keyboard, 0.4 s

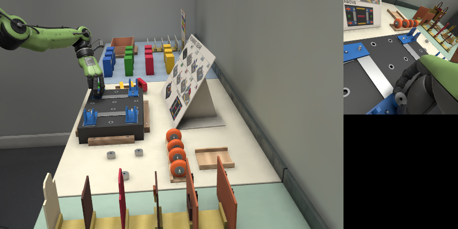R -299 485 1366, 0 100 1, 47 1 -88, 12, tips 4 31 122, 24 57 124, 0 58 124, -10 41 57. Base. Camera 566, -1 39 92, 100 3 0

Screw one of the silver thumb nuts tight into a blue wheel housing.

> a3 k1 e20 l1 x11 thumb 2 1 0 index -1 -4 -2 middle 0 3 3
